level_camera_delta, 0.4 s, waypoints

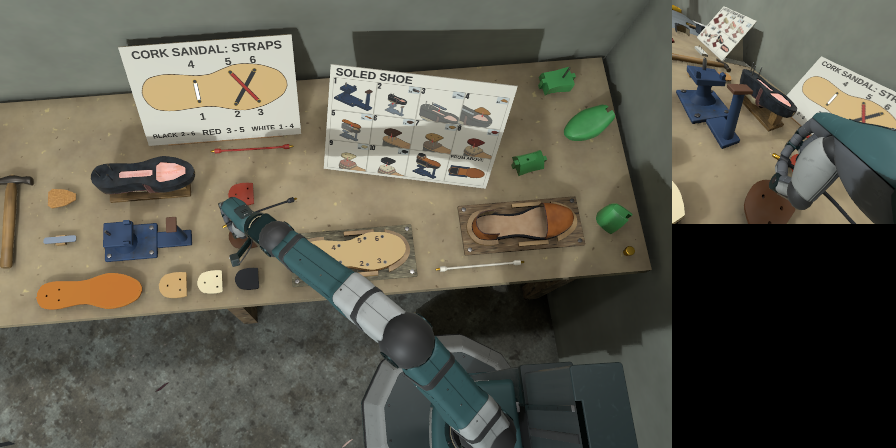R -253 1400 406, -32 95 -4, -49 -13 86, 1, tips 18 35 105, 19 56 108, 6 45 63. Base. Camera 1482, 0 96 28, 100 0 0

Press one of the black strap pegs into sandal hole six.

R576460482523481485499t503517490i504483488m500500500 B500500500
